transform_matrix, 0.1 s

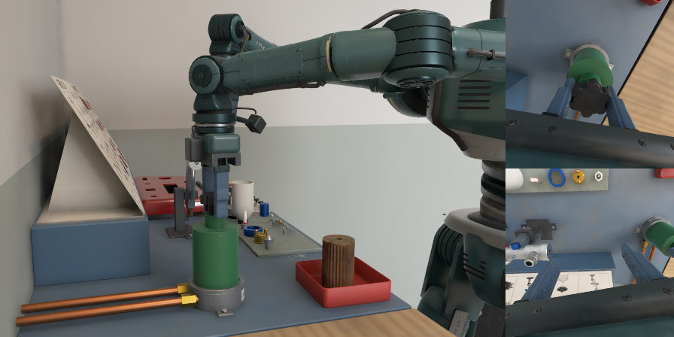R 537 -210 1149, 10 2 -99, -24 97 0, 89. L 592 34 1041, 0 0 -100, -14 99 0, 44. Base. Camera 733 782 1216, -26 -95 -15, -96 26 0
right matrix: -0.967 -0.235 0.100 0.537 -0.234 0.972 0.025 -0.210 -0.103 0.001 -0.995 1.149; gripper: 0.089
left matrix: -0.990 -0.141 0.002 0.592 -0.141 0.990 0.003 0.034 -0.002 0.003 -1.000 1.041; gripper: 0.044
base: 0.000 0.000 0.000

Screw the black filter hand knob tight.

right matrix: -0.967 -0.235 0.101 0.536 -0.233 0.972 0.026 -0.210 -0.104 0.002 -0.995 1.149
left matrix: -0.994 -0.107 0.002 0.591 -0.107 0.994 0.003 0.034 -0.002 0.003 -1.000 1.040; gripper: 0.056
